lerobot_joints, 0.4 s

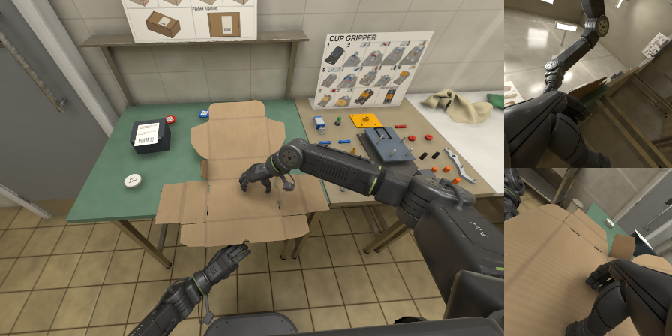R joints 56 34 -76 89 82 -50 -33, 503 -46 865, 1 1 -100, 21 98 1, 62, tips 13 2 105, 17 76 105, 4 77 105, -10 77 102, -23 77 91. L joints -17 24 -34 92 -30 29 36, 321 13 761, 45 -63 -63, -37 52 -77, 61, tips 12 -3 105, 18 -77 105, 3 -76 105, -10 -77 102, -22 -75 92. Torso joints 771. Base. Camera 127 -5 1437, 63 -5 -77, -7 -100 0
{"right_j1.pos": 56.2, "right_j2.pos": 34.0, "right_j3.pos": -76.1, "right_j4.pos": 88.6, "right_j5.pos": 81.7, "right_j6.pos": -50.0, "right_j7.pos": -33.0, "right_grip.pos": 76, "right_thumb_x.pos": 12.6, "right_thumb_y.pos": 2.2, "right_thumb_z.pos": 104.6, "right_index_x.pos": 17.4, "right_index_y.pos": 76.1, "right_index_z.pos": 104.8, "right_middle_x.pos": 3.6, "right_middle_y.pos": 76.7, "right_middle_z.pos": 105.3, "right_ring_x.pos": -10.2, "right_ring_y.pos": 77.0, "right_ring_z.pos": 102.1, "right_little_x.pos": -22.6, "right_little_y.pos": 77.2, "right_little_z.pos": 90.9, "left_j1.pos": -16.9, "left_j2.pos": 24.3, "left_j3.pos": -34.2, "left_j4.pos": 91.8, "left_j5.pos": -30.0, "left_j6.pos": 29.5, "left_j7.pos": 35.6, "left_grip.pos": 76, "left_thumb_x.pos": 12.3, "left_thumb_y.pos": -2.7, "left_thumb_z.pos": 104.6, "left_index_x.pos": 17.5, "left_index_y.pos": -76.5, "left_index_z.pos": 105.3, "left_middle_x.pos": 3.3, "left_middle_y.pos": -76.1, "left_middle_z.pos": 105.1, "left_ring_x.pos": -10.4, "left_ring_y.pos": -77.0, "left_ring_z.pos": 102.2, "left_little_x.pos": -22.3, "left_little_y.pos": -75.1, "left_little_z.pos": 91.5, "t1.pos": 771.5, "forward.pos": 0.0, "left.pos": 0.0, "turn_left.pos": 0.0}

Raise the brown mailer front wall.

{"right_j1.pos": 55.5, "right_j2.pos": 33.9, "right_j3.pos": -76.5, "right_j4.pos": 87.9, "right_j5.pos": 81.4, "right_j6.pos": -49.7, "right_j7.pos": -33.0, "right_grip.pos": 58, "right_thumb_x.pos": 19.2, "right_thumb_y.pos": 7.0, "right_thumb_z.pos": 105.1, "right_index_x.pos": 17.3, "right_index_y.pos": 76.1, "right_index_z.pos": 104.8, "right_middle_x.pos": 4.3, "right_middle_y.pos": 69.0, "right_middle_z.pos": 106.2, "right_ring_x.pos": -10.2, "right_ring_y.pos": 77.2, "right_ring_z.pos": 102.1, "right_little_x.pos": -23.2, "right_little_y.pos": 78.7, "right_little_z.pos": 90.0, "left_j1.pos": -12.2, "left_j2.pos": 35.5, "left_j3.pos": -42.9, "left_j4.pos": 106.8, "left_j5.pos": -31.4, "left_j6.pos": 11.4, "left_j7.pos": 45.9, "left_grip.pos": 76, "left_thumb_x.pos": 12.3, "left_thumb_y.pos": -2.6, "left_thumb_z.pos": 104.6, "left_index_x.pos": 17.5, "left_index_y.pos": -76.7, "left_index_z.pos": 105.1, "left_middle_x.pos": 3.3, "left_middle_y.pos": -76.2, "left_middle_z.pos": 105.1, "left_ring_x.pos": -10.4, "left_ring_y.pos": -76.5, "left_ring_z.pos": 102.2, "left_little_x.pos": -22.8, "left_little_y.pos": -78.2, "left_little_z.pos": 90.8, "t1.pos": 770.8, "forward.pos": 0.1, "left.pos": 0.1, "turn_left.pos": 0.0}
